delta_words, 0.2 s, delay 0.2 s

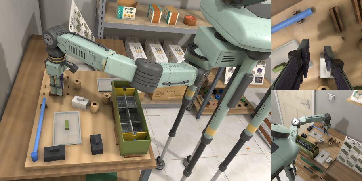R -227 659 751, 0 100 0, 24 0 97, 26. Base. Camera 779, 10 63 77, 99 -16 0

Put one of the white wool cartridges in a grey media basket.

R right 29 up 13 away 3 ccw 1 B500500500
